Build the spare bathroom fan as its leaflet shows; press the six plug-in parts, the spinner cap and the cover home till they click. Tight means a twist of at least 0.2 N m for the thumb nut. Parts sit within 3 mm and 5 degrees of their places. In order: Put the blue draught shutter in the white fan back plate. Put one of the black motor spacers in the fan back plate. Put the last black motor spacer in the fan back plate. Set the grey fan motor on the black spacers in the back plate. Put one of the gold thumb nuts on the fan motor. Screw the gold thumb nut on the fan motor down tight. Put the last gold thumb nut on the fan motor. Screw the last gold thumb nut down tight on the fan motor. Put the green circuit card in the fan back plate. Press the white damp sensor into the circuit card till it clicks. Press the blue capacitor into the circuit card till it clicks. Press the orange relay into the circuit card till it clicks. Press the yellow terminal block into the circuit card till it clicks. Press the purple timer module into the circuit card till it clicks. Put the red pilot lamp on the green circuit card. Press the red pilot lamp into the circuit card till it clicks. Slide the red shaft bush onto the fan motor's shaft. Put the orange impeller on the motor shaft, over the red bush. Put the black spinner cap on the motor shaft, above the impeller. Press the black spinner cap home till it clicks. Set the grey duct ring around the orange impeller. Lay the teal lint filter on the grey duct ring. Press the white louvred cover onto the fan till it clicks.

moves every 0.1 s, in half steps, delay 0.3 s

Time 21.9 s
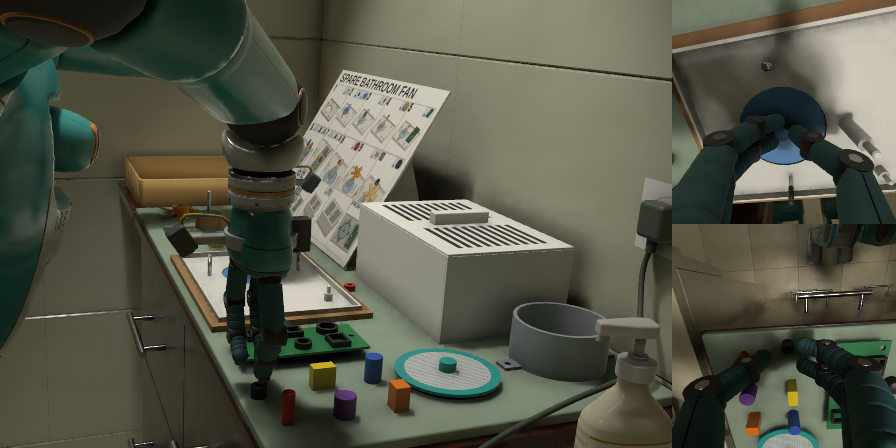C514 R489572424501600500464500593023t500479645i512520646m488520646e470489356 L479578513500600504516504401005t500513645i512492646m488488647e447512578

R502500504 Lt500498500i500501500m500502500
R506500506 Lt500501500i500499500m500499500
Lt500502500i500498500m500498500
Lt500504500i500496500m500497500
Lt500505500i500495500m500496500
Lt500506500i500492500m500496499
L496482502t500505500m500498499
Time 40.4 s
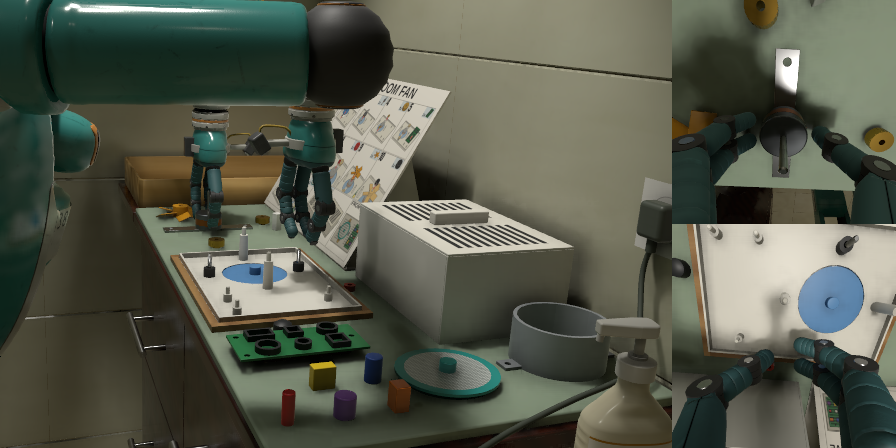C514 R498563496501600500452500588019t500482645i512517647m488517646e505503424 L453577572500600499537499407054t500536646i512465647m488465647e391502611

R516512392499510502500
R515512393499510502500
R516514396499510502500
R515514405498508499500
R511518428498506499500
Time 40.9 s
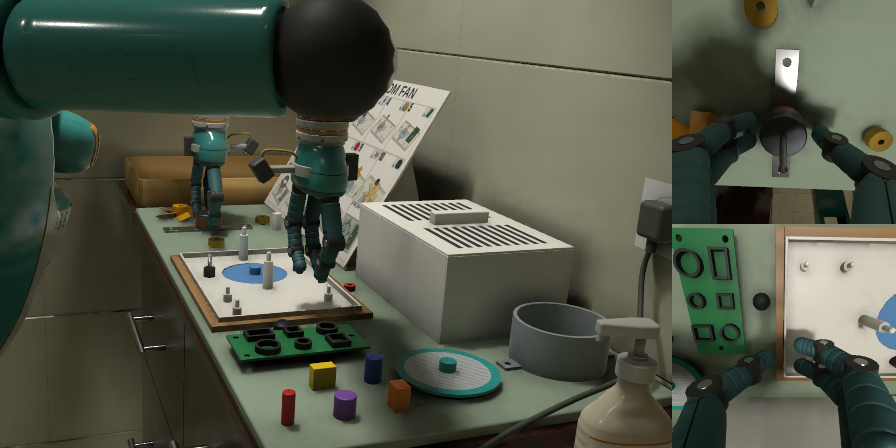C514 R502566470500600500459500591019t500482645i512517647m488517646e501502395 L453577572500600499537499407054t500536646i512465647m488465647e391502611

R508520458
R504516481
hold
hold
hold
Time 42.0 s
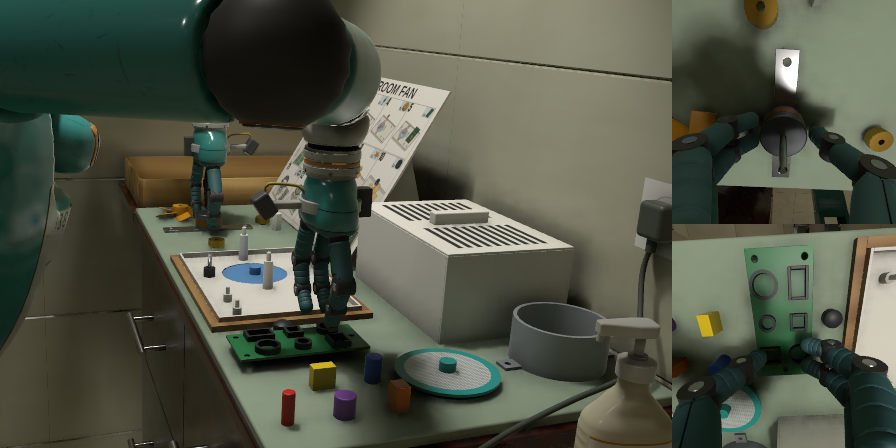C514 R504570454501600500463500593055t500463645i512535647m488536647e495502380 L453577572500600499537499407045t500531646i512469647m488469647e391502611

Lt500499500i500506500m500506500
Lt500497499i500503499m500502499
Rm500501500 Lt500490497i500507498m500506498
Lt500484495i500511496m500510496
L503490495t500483495i500512497m500511497
L507472488i500512496m500512497
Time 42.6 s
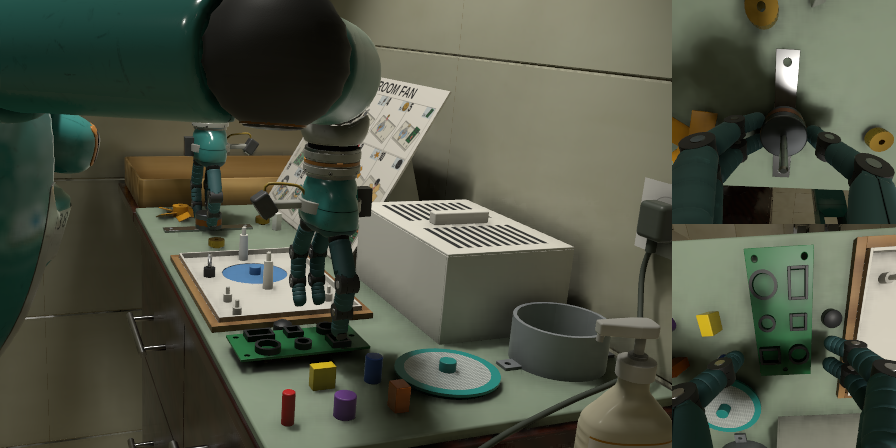C514 R504570454501600500463500593078t500452645i512547647m488547647e495502380 L453577572500600499537499407037t500528645i512474647m488475647e391502611

L516460468
L528458440e554496490
L536460421
L538458414
L538460414
L540460415
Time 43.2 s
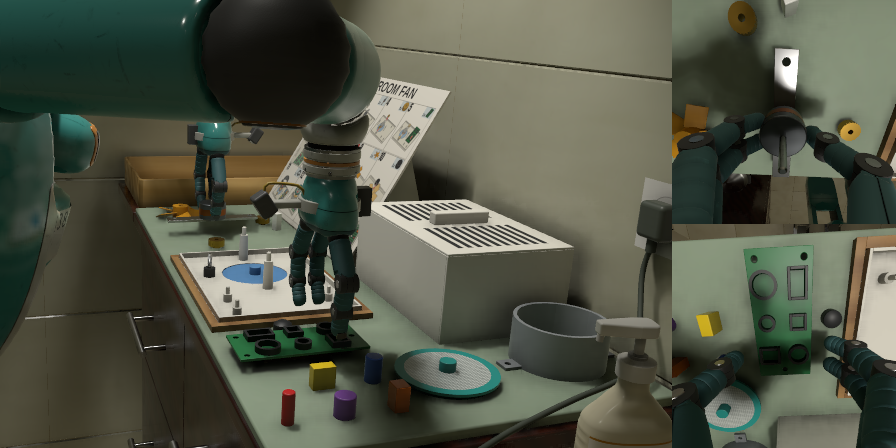C514 R504570454501600500463501593078t500452645i512547647m488547647e495501380 L457569563500600500537500407035t500527645i512474646m488475646e401501609

L539466412
L540470410e588496451
L540482410e585496445
L540494410e582502438
L539510412e575512437
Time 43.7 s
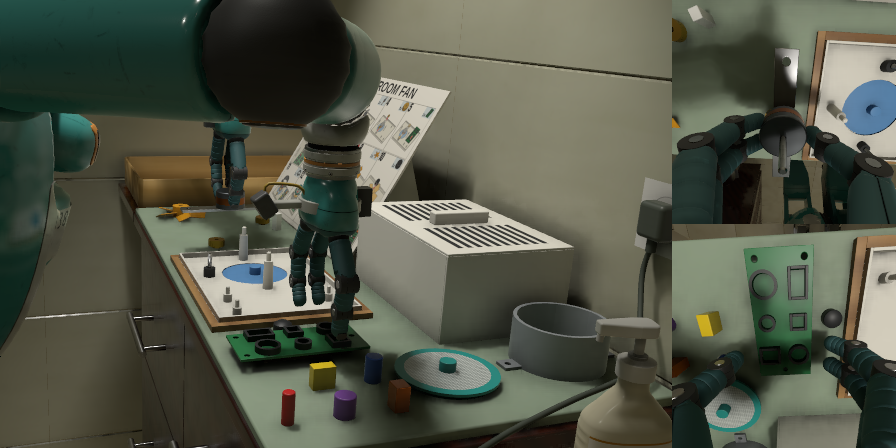C514 R504570454501600500463501593078t500452645i512547647m488547647e495502380 L467559539500600500537500407035t500527645i512474646m488475646e425502598

L535524419e566518437
L528532435
L517530462
L508524482
L501512494
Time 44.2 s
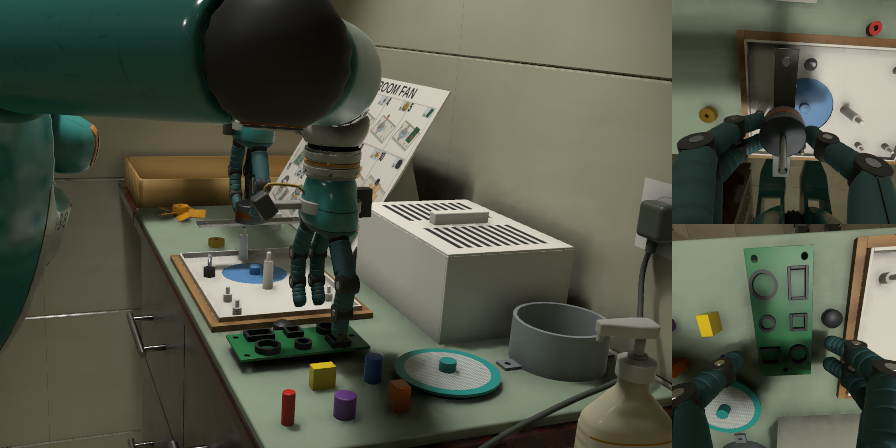C514 R504570454501600500463500593078t500452645i512547647m488547647e495502380 L477562517499600500537500407035t500527645i512474646m488475646e444505582

hold
hold
hold
L500500500
L497504501
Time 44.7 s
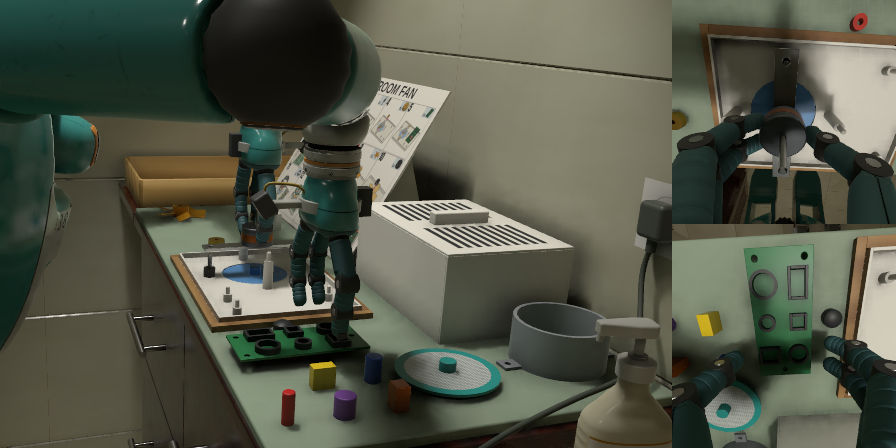C514 R504570454501600500463500593078t500452645i512547647m488547647e495502380 L479566513500600500537500407035t500527645i512474646m488475646e446507580

L496506500500502500500
L498504499
L500504500
L500506500
L500508500
L500510500
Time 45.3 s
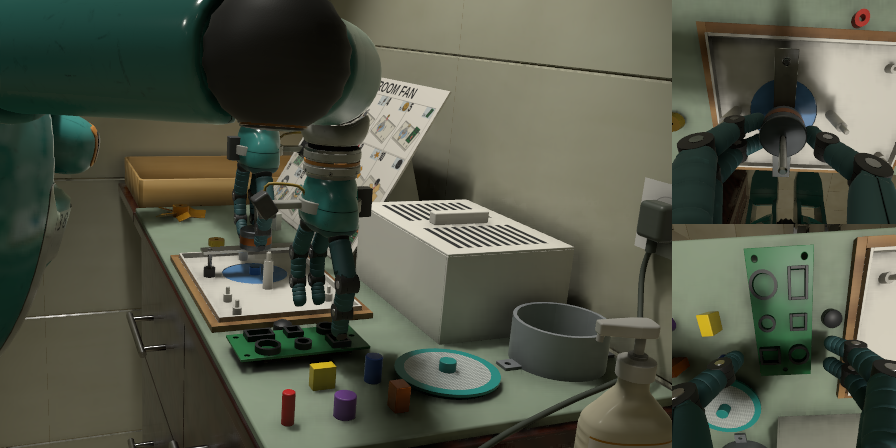C514 R504570454501600500463500593078t500452645i512547647m488547647e495502380 L478567513500600500536500407035t500527645i512474646m488475646e445508580

L498510499
L498508499
L500508500
L500508500
L500508500
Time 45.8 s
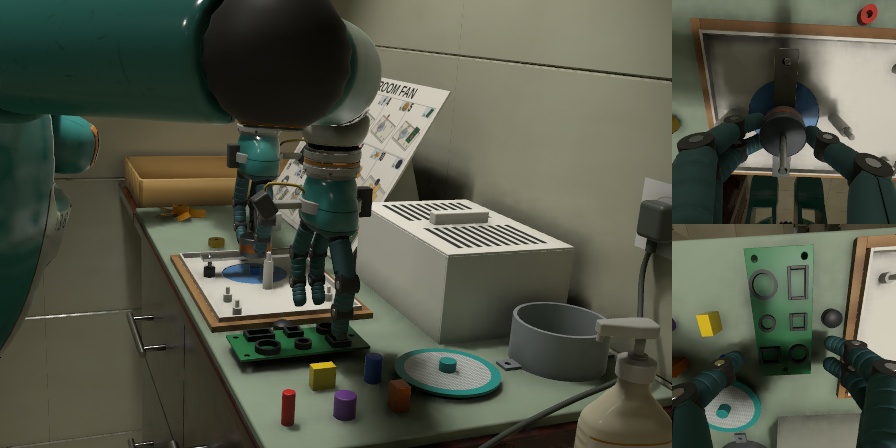C514 R504570454501600500463500593078t500452645i512547647m488547647e495502380 L478570513500600500536500407035t500527645i512474646m488475646e445510580

L500508500
L500506500
hold
L500500500
hold
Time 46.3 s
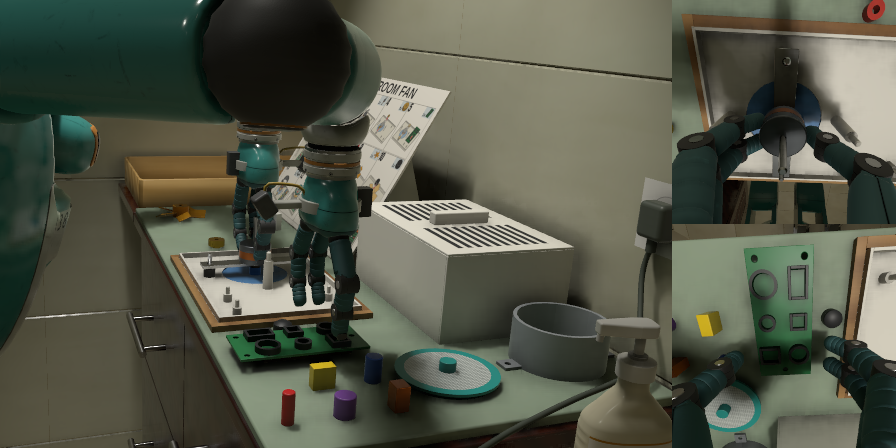C514 R504570454501600500463500593078t500452645i512547647m488547647e495502380 L478572513500600500536500407035t500527645i512474646m488475646e445511580

hold
R492484498t500503500i500498500m500498500 L500500500t500492498i500506499m500506499
R481474493t500508500i500494500m500494500 Lt500501500i500501500m500501500
R459488483t500504500i500497500m500497500e487482483 Lt500502500i500499500m500499500
R442508476t500509500i500493500m500493500 Lt500503500i500497500m500497500
R446516478499502502500t500497500i500502500m500502500 Lt500503500i500496500m500496500
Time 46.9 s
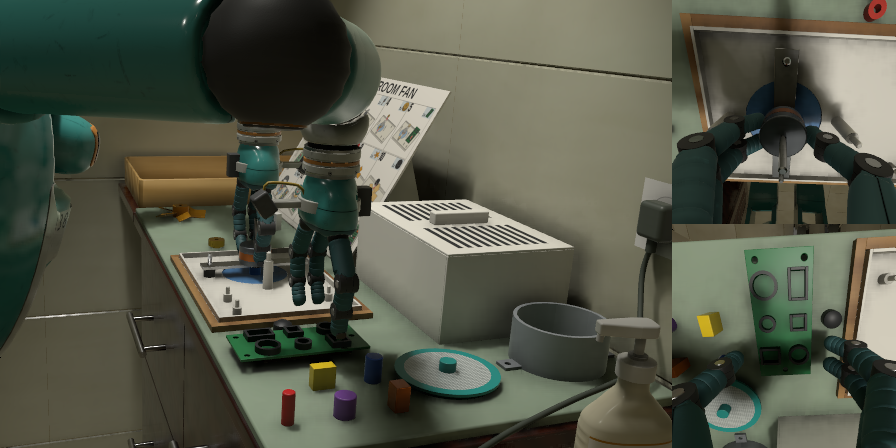C514 R502567453501600500463500593074t500454645i512545647m488545647e494500379 L478572513500600500536500407037t500528645i512474647m488475647e445511580

R461516484 L500498500t500505500i500494500m500493500
R481508493 L500478500t500504500i500496500m500495500
R494502499 L500452500
L500426500
L500414507
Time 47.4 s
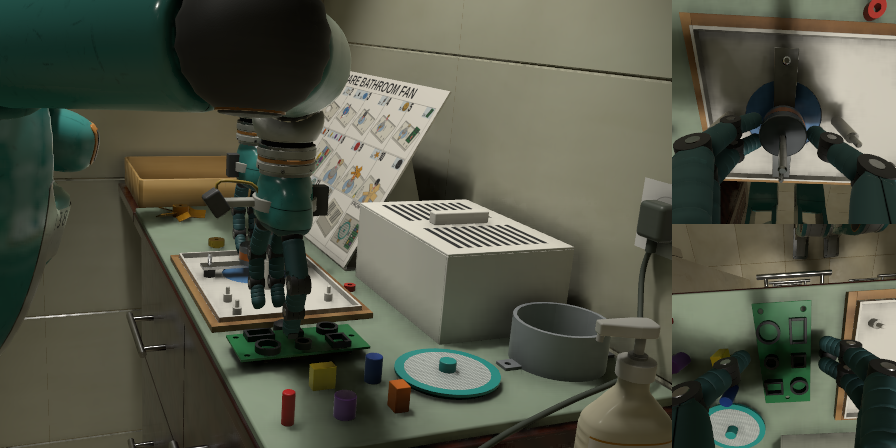C514 R491570449500600499464501593071t500455645i512544647m488544647e491499375 L478572513500600500536500407047t500533645i512469647m488469647e445510580

L499424534500502500500
L496446563500506500500
L493484584500508500500
L495514594500508500500
L494528598499508502500
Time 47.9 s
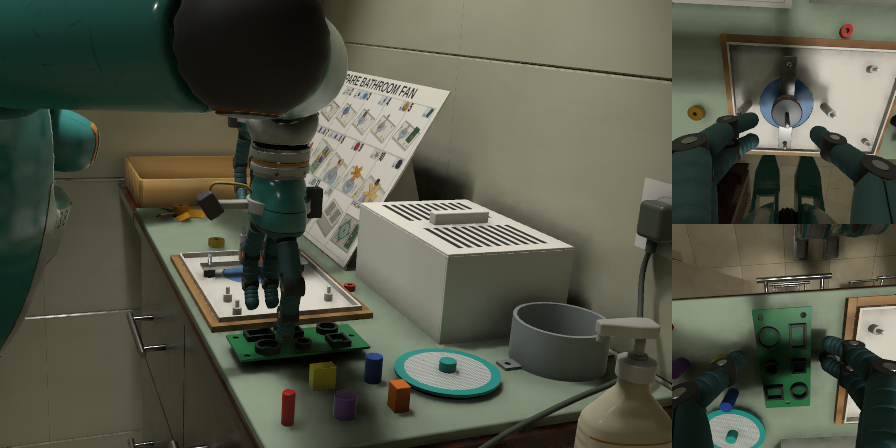C514 R491570449500600499464501593074t500454645i512545647m488545647e491499375 L478552520500600500534500406050t500534645i512467647m488467647e441500585

L494528598500508500500
L494530598500508500500
L494530598500508500500
L494530598502508501500
L494530598502508501500
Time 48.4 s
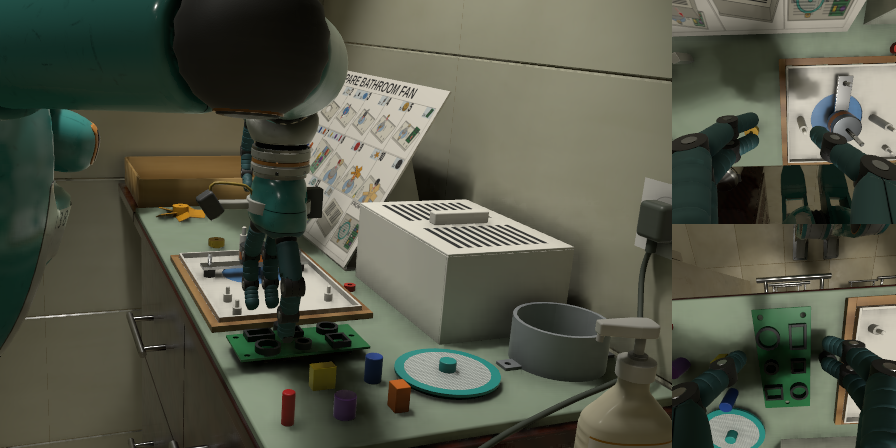C514 R491570449500600499464501593074t500454645i512545647m488545647e491499375 L477557543500600499528499404050t500534645i512467647m488467647e424503599

L494530598500508500500e447496525
L495528596501506498500
L495528594501506498500
L494526587500508500500
L495530562
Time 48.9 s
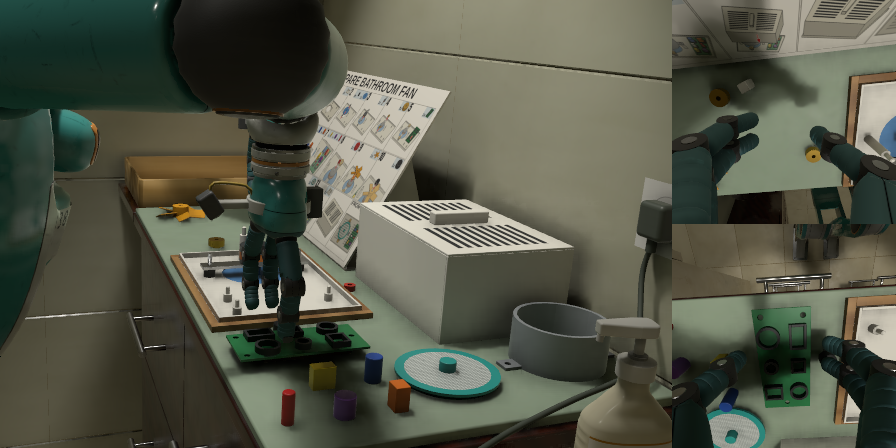C514 R491570449500600499464501593074t500454645i512545647m488545647e491500375 L475566571500600499520499402050t500534645i512467647m488467647e409503607

L496528535
L499516513503502499500
L500506504
hold
hold
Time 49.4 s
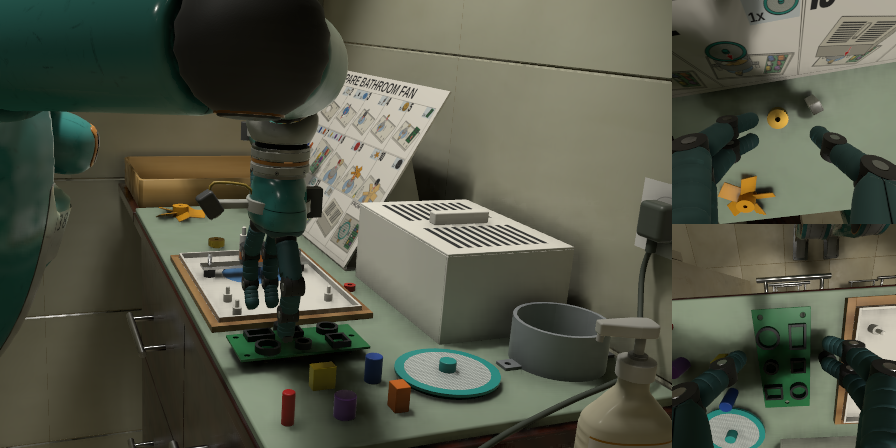C514 R491570449500600499464501593074t500454645i512545647m488545647e491500375 L475573586500600499516499401050t500534645i512467647m488467647e403505608

L500512500t500495500i500505500m500505500
L502526501
L500532500t500495500i500505500m500505500
L500526500t500495500i500505500m500505500
L500514500t500497499i500503499m500503499
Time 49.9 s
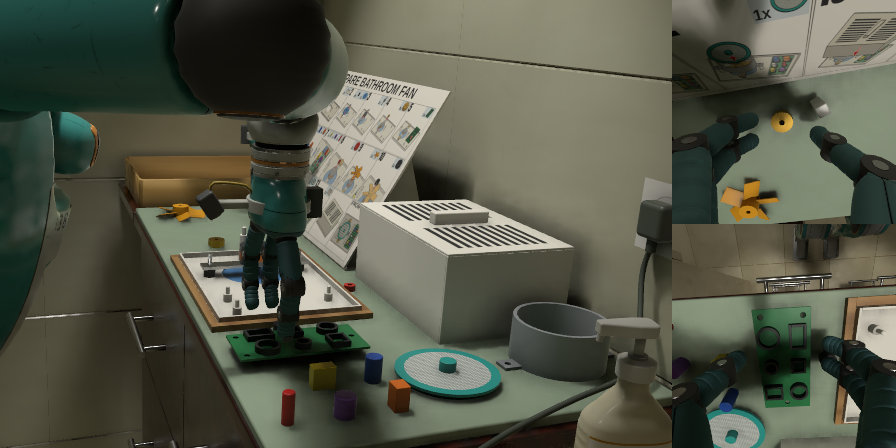C514 R491570449500600499464501593074t500454645i512545647m488545647e491500375 L475575586500600500516500401044t500531646i512470647m488470647e404506608

L500504500t500492498i500506498m500506498
Lt500497499i500502499m500502499
Lt500493499i500505499m500505499
Lt500501501i500499501m500499501
Lt500500501i500501501m500501501
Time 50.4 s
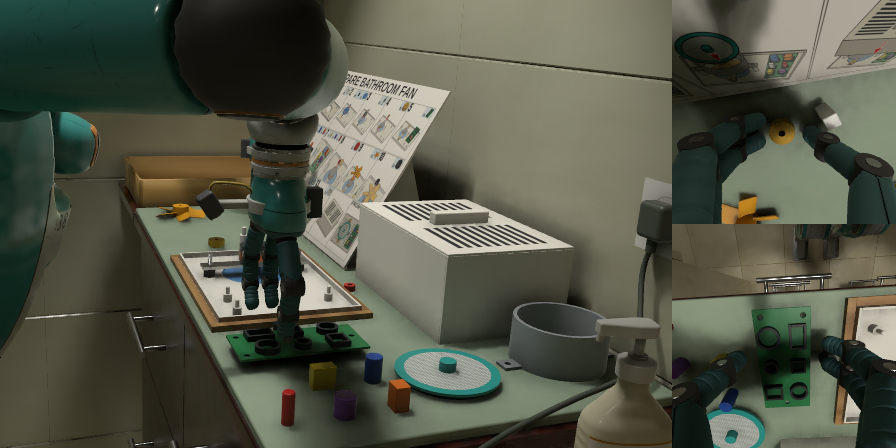C514 R491570449500600499464501593074t500454645i512545647m488545647e491500375 L475579586500600500516500401031t500525644i512476646m488476646e404508608

Lt500498501i500503501m500503501
hold
Lt500496500i500504500m500504500
Lt500496500i500505500m500505500
Lt500496500
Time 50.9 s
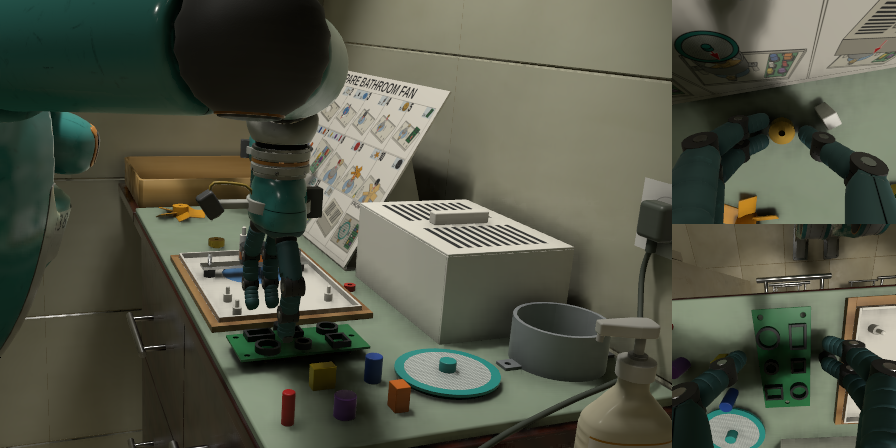C514 R491570449500600499464501593074t500454645i512545647m488545647e491500375 L475579586500600500516500401025t500521645i512479646m488479646e404508608

Lt500496500i500504500m500504500
Lt500501500i500501500m500501500
Lt500497499i500503499m500502499
Lt500494497i500505498m500505498
Lt500492497i500506498
L500496500
L501474498i500506498m500505499
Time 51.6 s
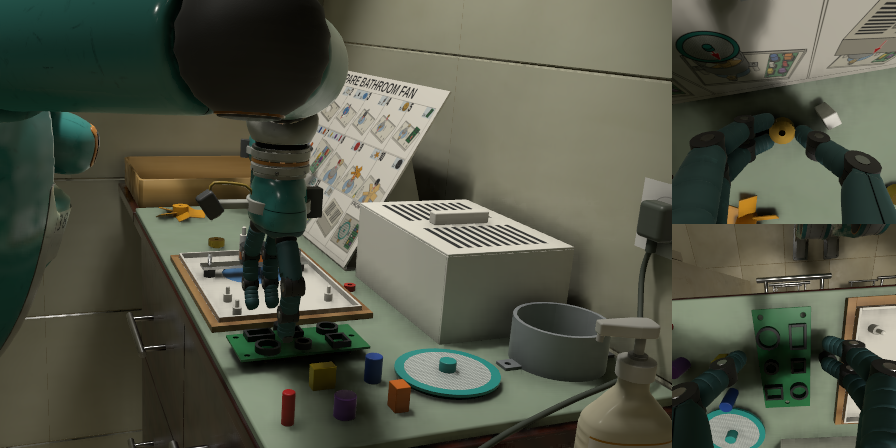C514 R491570449500600499464501593074t500454645i512545647m488545647e491500375 L475579586500600500516500401018t500518645i512483647m488483647e404508608

L504450493500498500500
L510440467500496500500
L519444435500494500500
L528464408500492500500
L532482396499490502500e566502473
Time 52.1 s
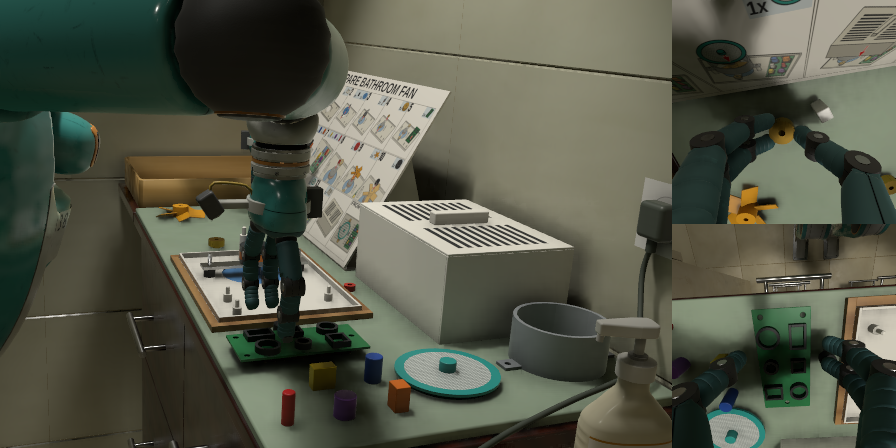C514 R491570449500600499464501593074t500454645i512545647m488545647e491500375 L475570583501600500517500401017t500517645i512483647m488484647e405505608

L532494392499490502500e572504467
L531494393500490500500t500495498i500505498m500504498
L531496393500492500500t500496499i500504499m500503499
L531492393498492499500
L531494393498490499500
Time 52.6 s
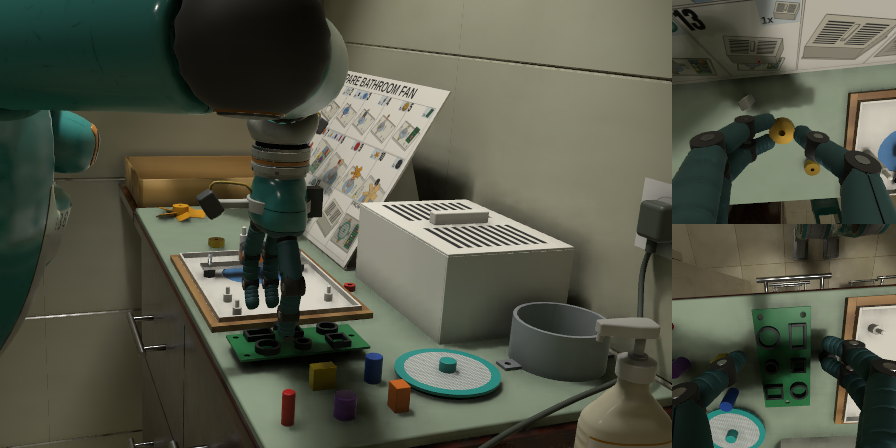C514 R491570449500600499464501593074t500454645i512545647m488545647e491500375 L482565559500600499525500403017t500517645i512483646m488484647e422505600

L531496393500490500500
L530498395500490500500
L528502403500492500500
L519516435500494500500
L509528468
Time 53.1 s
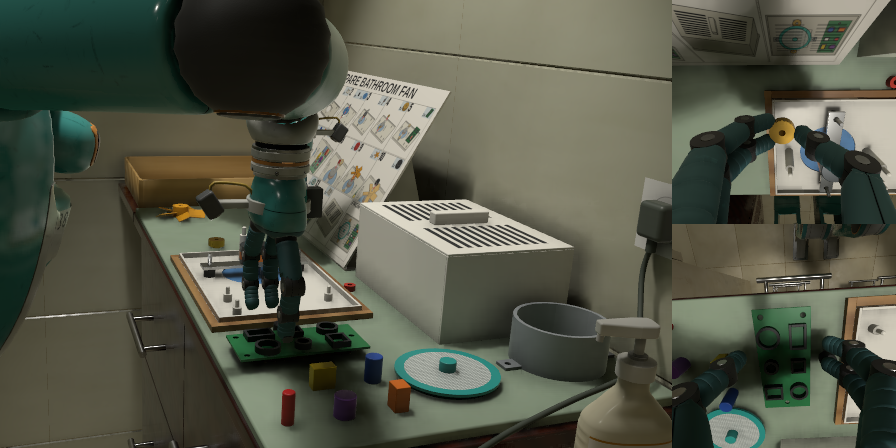C514 R491570449500600499464501593074t500454645i512545647m488545647e491500375 L491564528500600499534499406017t500518645i512483647m488484646e442508584

L502522489
L499508497
hold
hold
L500502500
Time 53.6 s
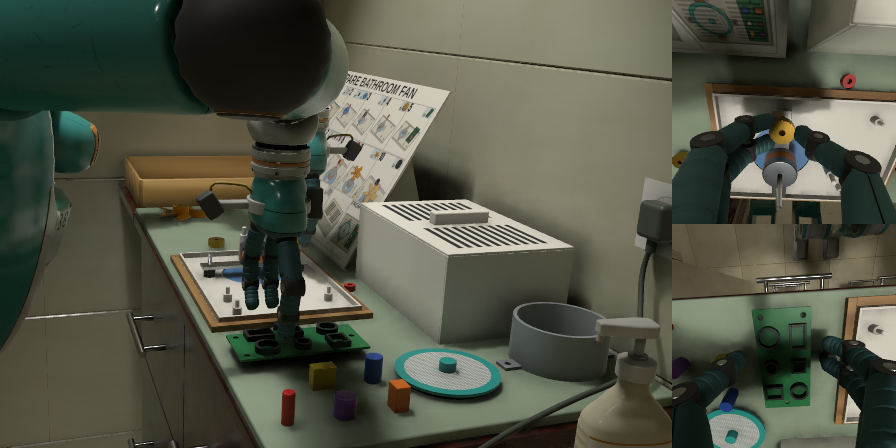C514 R491570449500600499464501593074t500454645i512545647m488545647e491500375 L494568518500600500536500407017t500518645i512483647m488484646e447510577

L500504500
L498506499
L500506500
L500506500
L500508500
L500510500
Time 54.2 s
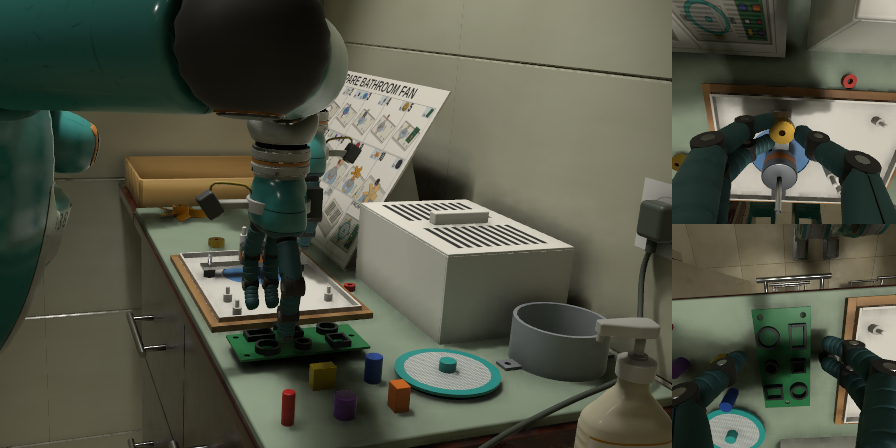C514 R491570449500600499464501593074t500454645i512545647m488545647e491500375 L494569518500600499536499407017t500518645i512483647m488484646e447511578

L500512500
L500512500
L500510500
L500508500
hold
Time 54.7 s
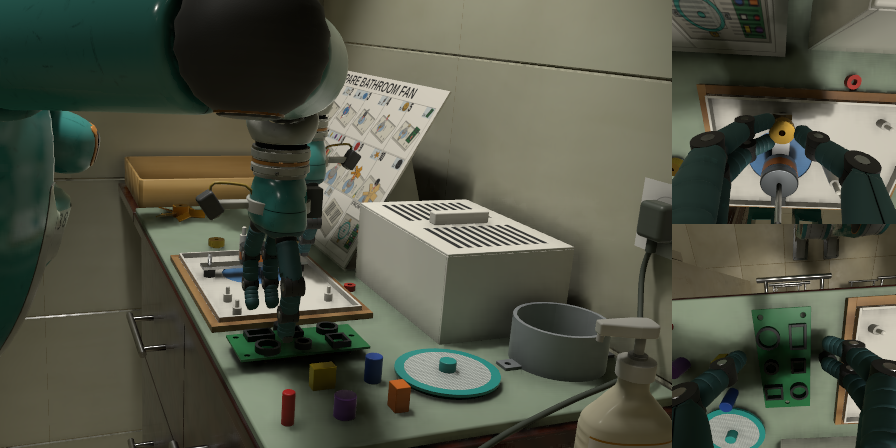C514 R491570449500600499464501593074t500454645i512545647m488545647e491500375 L494572518500600499536499407017t500518645i512483647m488484646e447512577

hold
L500502500500532500500t500494498i500506498m500504498
L500502500498566499500t500493498m500505498
L500502500498584499500
L499500502501588498500
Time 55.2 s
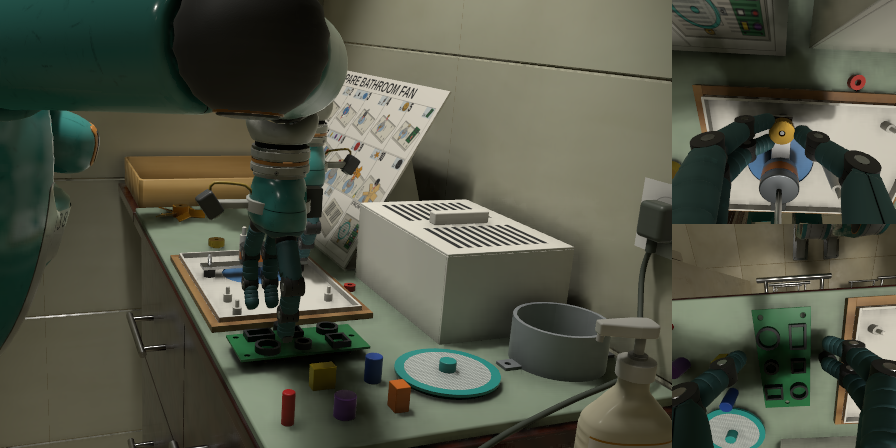C514 R491570449500600499464501593074t500454645i512545647m488545647e491500375 L494573518500600499528500404017t500517645i512483647m488484646e447513577

L499500502501590498500
L499500502500592500500
L499500502500592500500
L499500502500592500500
L501500503500592500500
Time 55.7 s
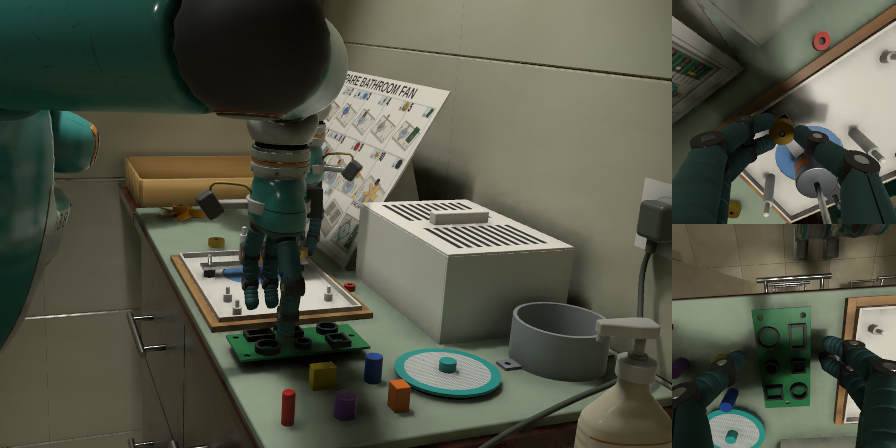C514 R491570449500600499464501593074t500454645i512545647m488545647e491500375 L493573518501600499457500410016t500517645i512483646m488485646e447512578

L502500501500592500500
L502500501500592500500
L502500501500594500500
L502500501500592500500
L502500501500590500500
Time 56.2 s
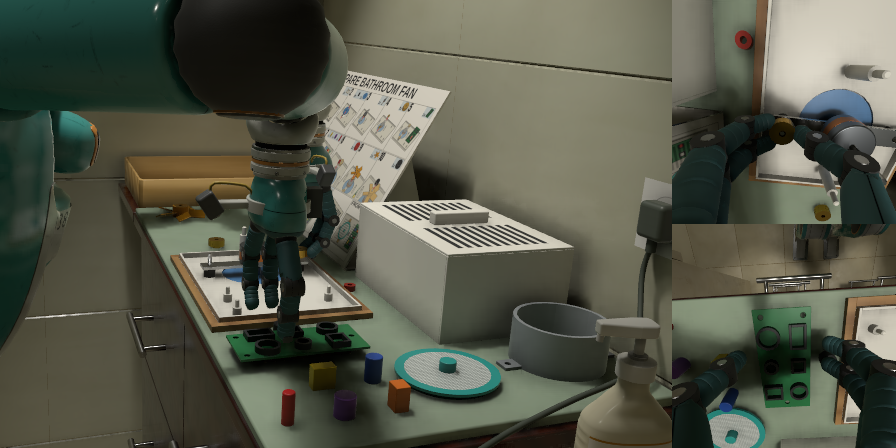C514 R491570449500600499464501593074t500454645i512545647m488545647e491500375 L493573519500600499402500481016t500517645i512483646m488485646e447511578

L502500501500588500500i500506498m500502500
L502500501500576500500
L502500501500546500500
L500500500500516500500
hold
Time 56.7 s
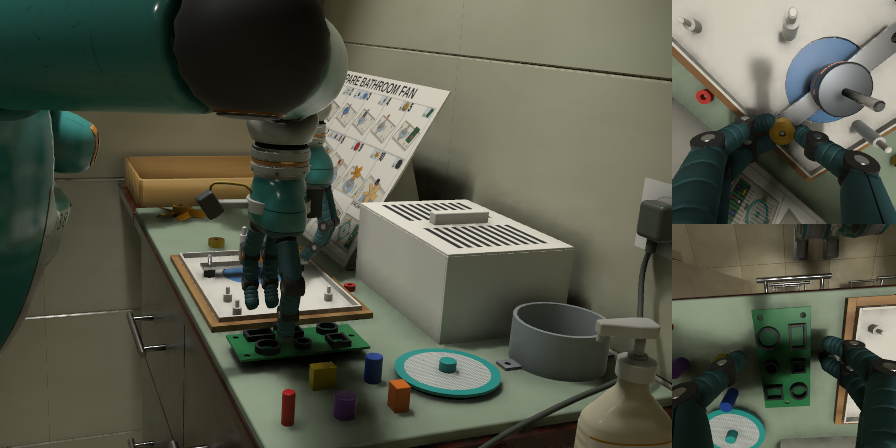C514 R491570449500600499464501593074t500454645i512545647m488545647e491500375 L493573519500600500418500557016t500517645i512483646m488485646e447511578

hold
L501502503t500497499i500503499m500501500
L500504504500494500500t500501500i500501500m500501500e498494503
L500504504500462500500t500502500i500499500m500498500
L501504503500428500500t500503500i500497500m500497500
L499502502500404500500t500504500i500496500m500496500
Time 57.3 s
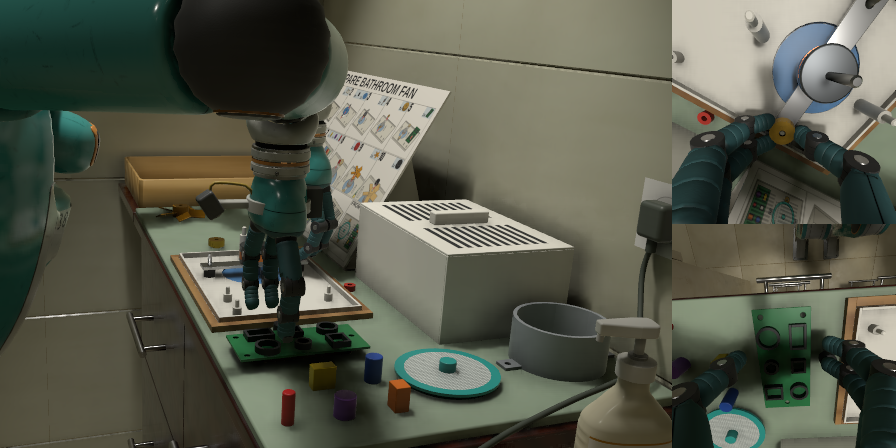C514 R491570449500600499464501593074t500454645i512545647m488545647e491500375 L494573519500600500422501562016t500517645i512483647m488485646e447510578

L500500500500394500500
L500500500500392500500i500498500m500497500
L498500499499392502500m500498500
L498500499500392500500m500498500
L500500500500392500500
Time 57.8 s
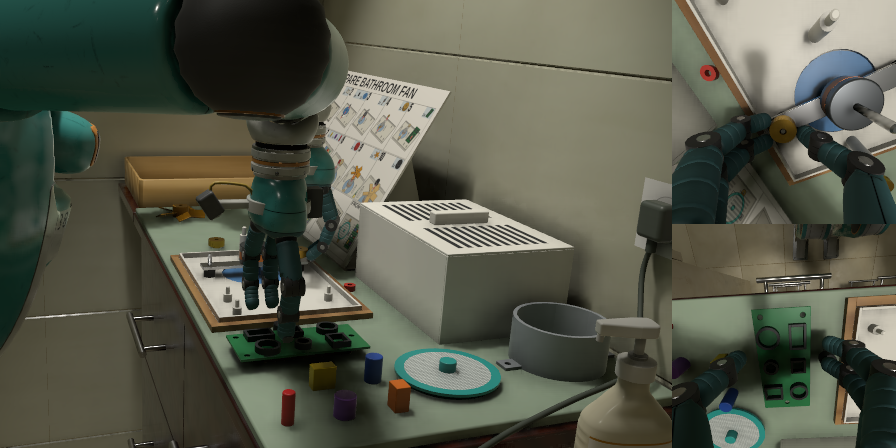C514 R491570449500600499464501593074t500454645i512545647m488545647e491500375 L494573520500600500402500482025t500522645i512478647m488481647e446511579

L501500498500392500500
L500500500500390500500
L500500500500392500500
L502500501500390500500
L502500501500390500500e500498500
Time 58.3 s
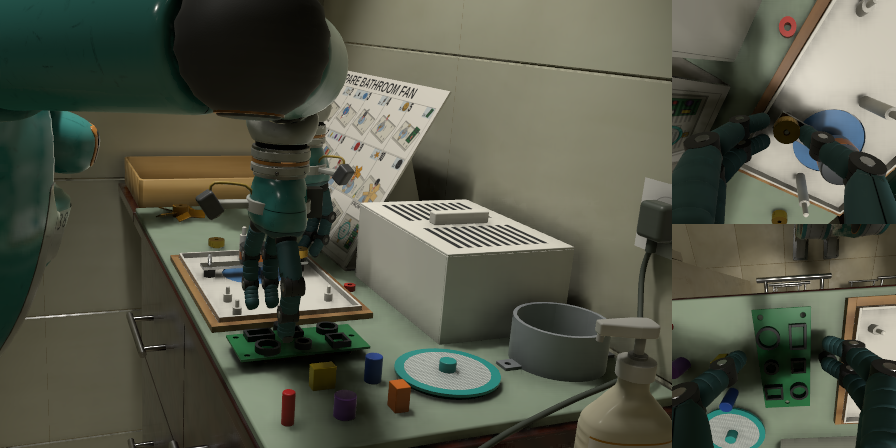C514 R491570449500600499464501593074t500454645i512545647m488545647e491500375 L493573520500600499462499408027t500523645i512478647m488479647e446512579

L500500500500390500500
L499500502500390500500
L499502502499392502500
L500500500499398502500
L500500500502410501500
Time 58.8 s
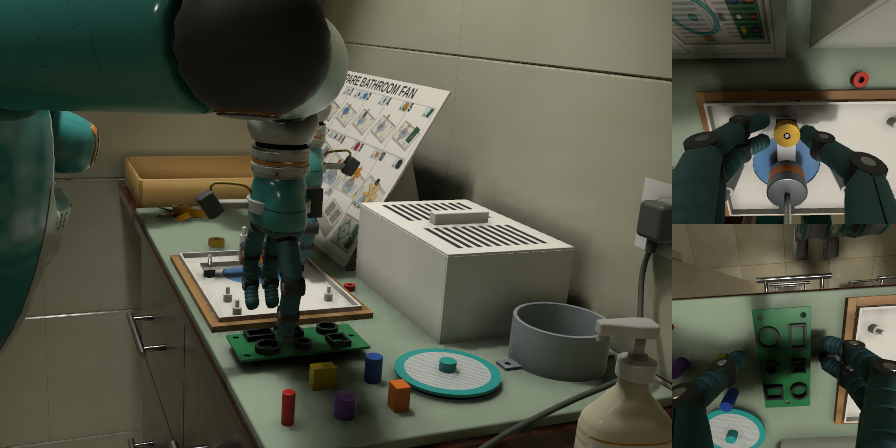C514 R491570449500600499464501593074t500454645i512545647m488545647e491500375 L494573520501600499549499413028t500523646i512478647m488479647e446513579

L500500500502446501500
L500500500500480500500
hold
hold
L499500497500500500500t500496500i500505500m500504500
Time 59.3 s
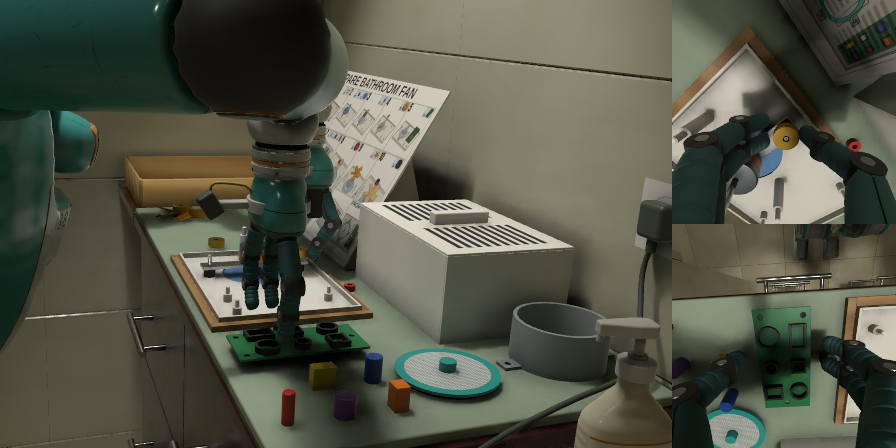C514 R491570449500600499464501593074t500454645i512545647m488545647e491500375 L494573520500600499594500467027t500523645i512478647m488479647e446514579

L500500496t500495500m500505500
L500500496i500505500m500505500
L499500497500506500500t500501500i500506500m500505500
L498500499500538500500i500505500m500505500
L498500499500574500500i500506500m500505500
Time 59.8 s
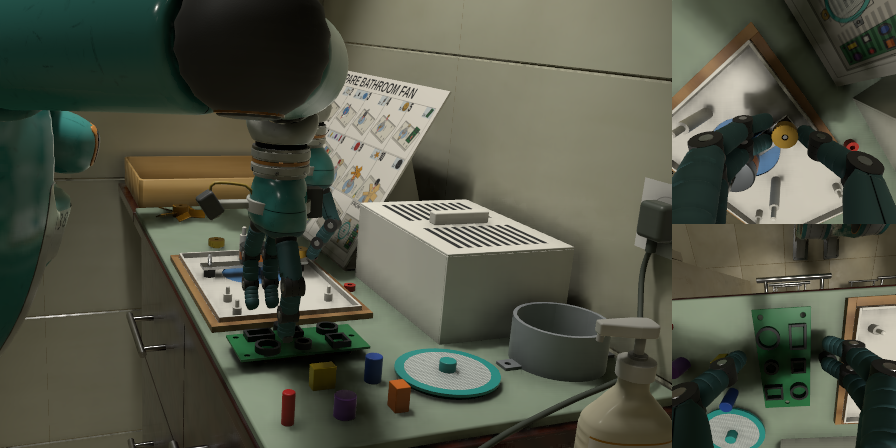C514 R491570449500600499464501593074t500454645i512545647m488545647e491500375 L494573519500600499595499468020t500520646i512483647m488483647e446514578

L500500500500596500500i500506500m500506500
L502500501500604500500i500501500m500506500
L502498501498608499500t500497499i500503498m500502499
L503498499498610499500t500492498i500507497m500504498
L503500499500610500500t500487495i500511495m500507496
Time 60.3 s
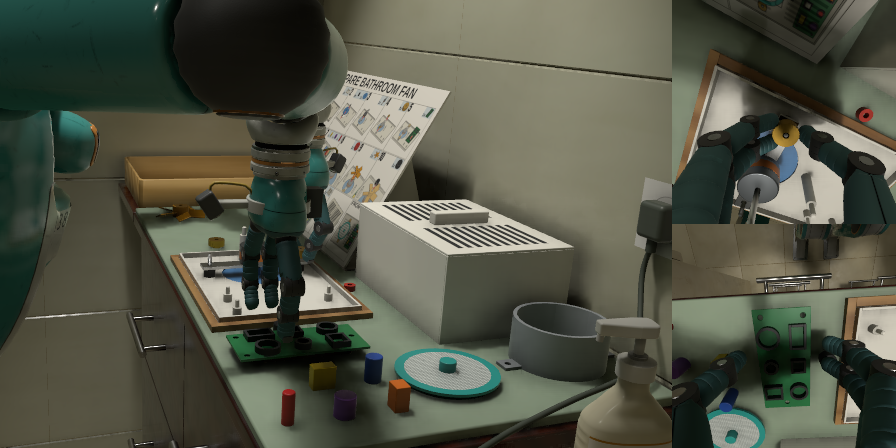C514 R491570449500600499464501593074t500454645i512545647m488545647e491500375 L493573519500600499547500412017t500522646i512487648m488489647e447513578

L501500498501608498500t500486495i500512495m500509495
L500498500501610498500t500489496i500510496m500508496
L500498500500610500500t500489496i500511496m500509496
L500498500500608500500
L498498499500608500500
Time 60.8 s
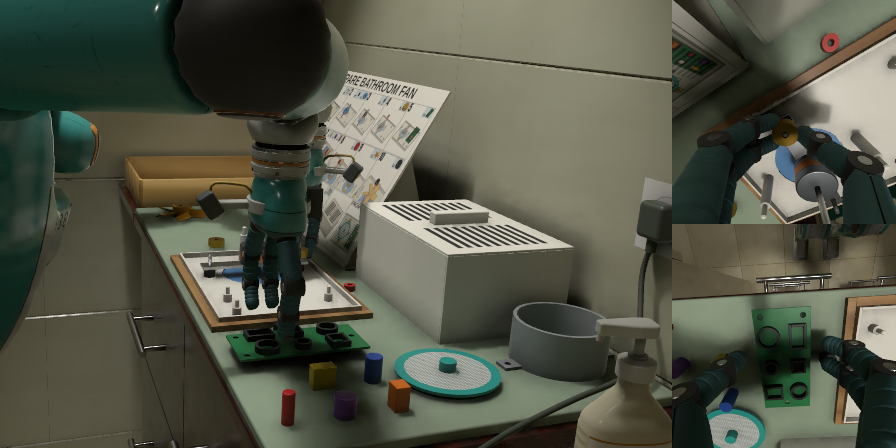C514 R491570449500600499464501593074t500454645i512545647m488545647e491500375 L494573519501600500450500413014t500520645i512488647m488489646e447512578

L498498499500608500500
L498498499500610500500
L500498500500608500500
L500498500500608500500
L500498500500602500500
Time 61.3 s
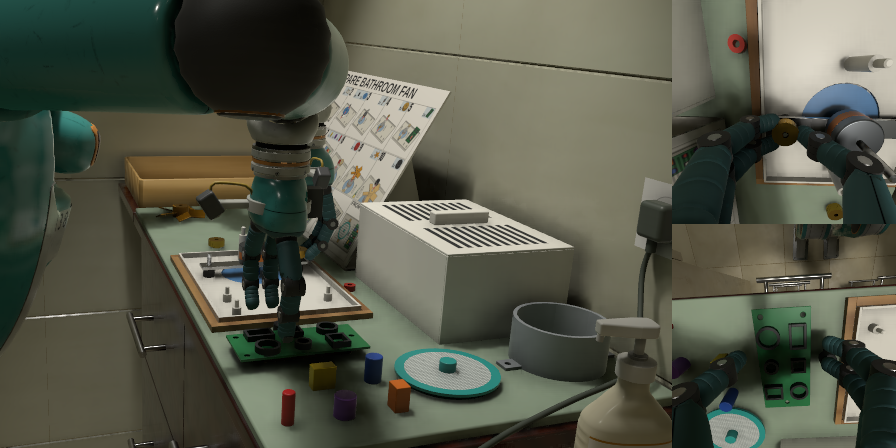C514 R491570449500600499464501593074t500454645i512545647m488545647e491500375 L494573519501600500401501485014t500520645i512487647m488489646e447511578

L498498499500592500500
L497498501500556500500
hold
L499498502
L499498502499500502500
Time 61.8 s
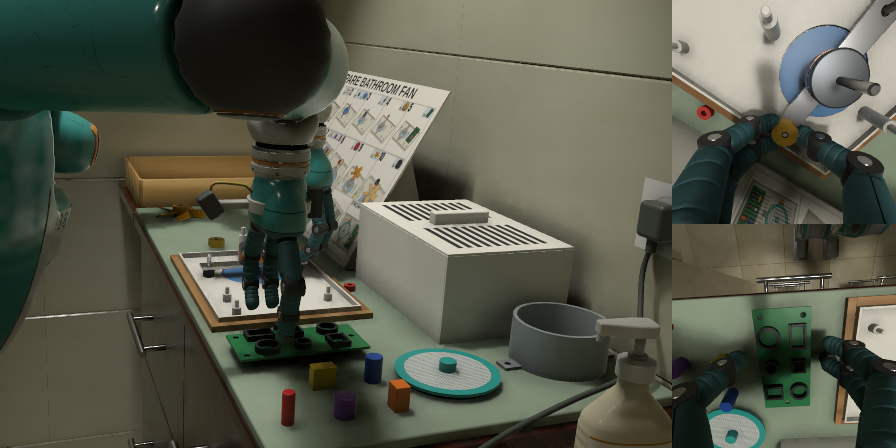C514 R491570449500600499464501593074t500454645i512545647m488545647e491500375 L494573519501600499422501563014t500519645i512487647m488489646e447511578

hold
hold
Lt500491497i500509496m500507497
L498498499503494499500t500497499i500503499m500502499
L498498499502462501500t500501500i500499500m500499500
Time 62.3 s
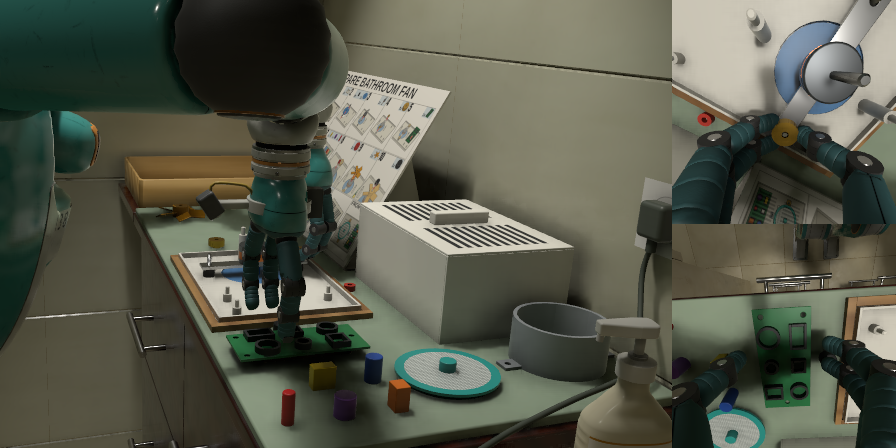C514 R491570449500600499464501593074t500454645i512545647m488545647e491500375 L494573519500600499422501563014t500519645i512487647m488489646e447511578

L498498499500428500500t500502500i500498500m500498500
L499498502500406500500t500504500i500497500m500498500e499496502
L499500502500396500500t500504500i500496500m500498500
L500500500500390500500m500499499
L500502500500390500500t500499500m500499499
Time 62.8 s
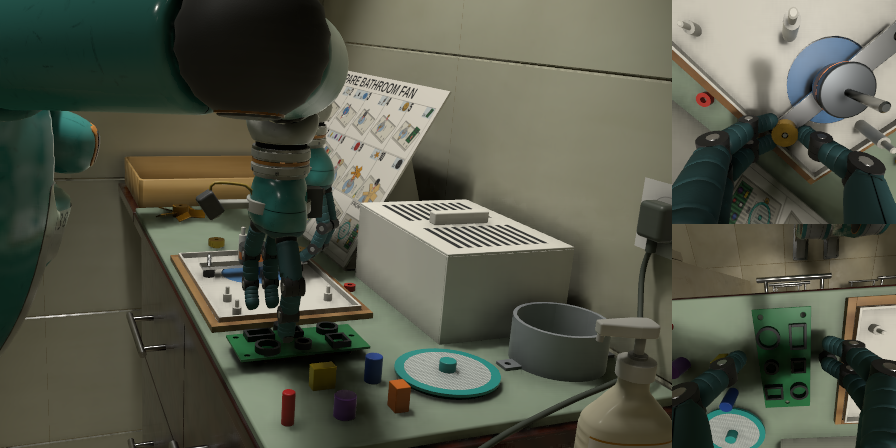C514 R491570449500600499464501593074t500454645i512545647m488545647e491500375 L494573519500600499401500513021t500522645i512484647m488485647e447511578

L500500500500392500500t500496500m500498500
L500500500500390500500t500497500i500496499m500495500
L500500500500392500500
L500500500500392500500i500497500
L500500500500392500500i500499500
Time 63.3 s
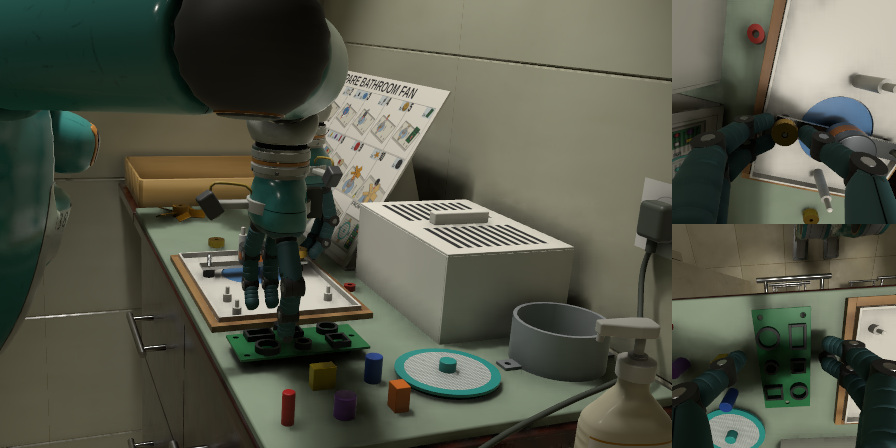C514 R491570449500600499464501593074t500454645i512545647m488545647e491500375 L493573519500600499429500430022t500522645i512482647m488483646e447512578

L500500500500392500500
L500500500500392500500e500498500
L500500500500390500500
L500500500500390500500
L500502500499392502500
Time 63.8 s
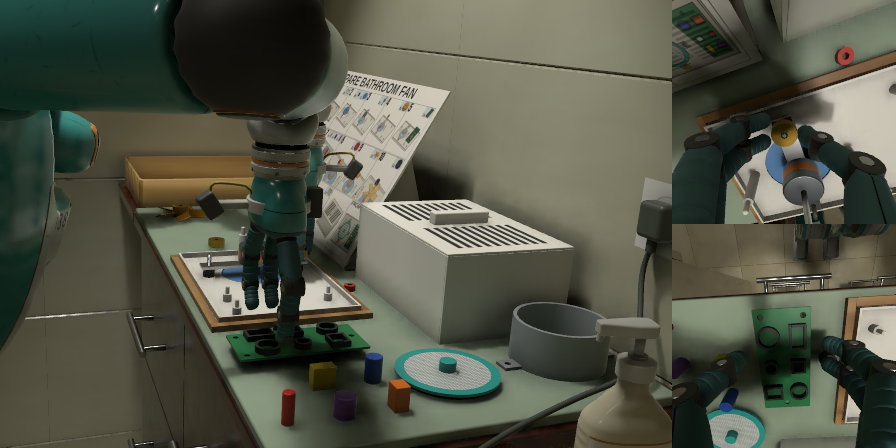C514 R491570449500600499464501593074t500454645i512545647m488545647e491500375 L493573519501600499521499402025t500521645i512479647m488480646e447513578

L500500500499400502500
L500498500500410500500
L500498500500444500500
L500500500500480500500
hold
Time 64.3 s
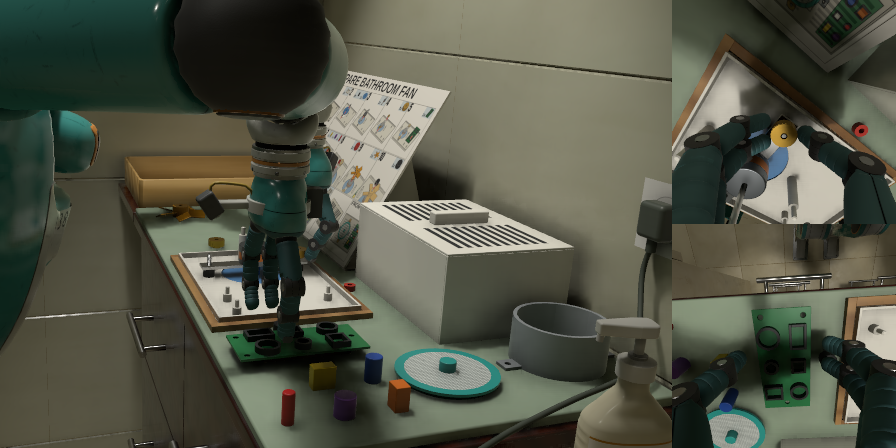C514 R491570449500600499464501593074t500454645i512545647m488545647e491500375 L494573519500600499591499459025t500521645i512479647m488480646e446514578

hold
Lt500496500i500504500m500503500
Li500505500m500504500
Lt500496500i500505500
L498500499500508500500t500501500i500505500m500504500
L498500499500538500500i500505500m500504500
